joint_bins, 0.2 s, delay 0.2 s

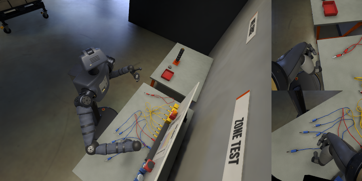R joints 49 51 -48 84 79 -109 -67, 449 -376 137, -25 -50 -83, -23 86 -45, 14, tips 18 26 107, 17 68 108, 7 44 74, -9 40 66, -21 39 59. L joints -14 13 28 138 16 -103 86, 364 374 138, 44 -42 -79, -9 -90 43, 14, tips 17 -27 107, 17 -67 108, 6 -44 74, -10 -40 66, -21 -39 59. Torso joints 813. Base. Camera 482 -579 1311, -8 57 -82, 95 29 11

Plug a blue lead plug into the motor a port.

140 137 100 119 146 129 92 37 128 128 128 128 128 128 128 128 128 128 128 128 128 128 128 128 128 128 128 128 128 128 36 128 128 128 128 128 128 128 128 128 128 128 128 128 128 128 128 128 128 128
